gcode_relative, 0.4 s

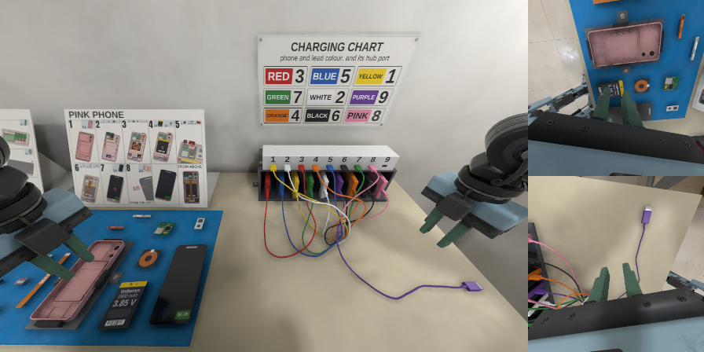R 434 -357 108, 0 0 -100, -94 -33 0, 25. L 364 320 127, 0 0 -100, 94 -34 0, 21. Base. Head 0 37. Camera 217 0 425, 80 0 -61, 0 -100 0

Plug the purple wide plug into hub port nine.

T1 G91 G1 X-46.1 Y-71.1 Z-39.7 A-0.2 B0.1 C-15.2 S24.7
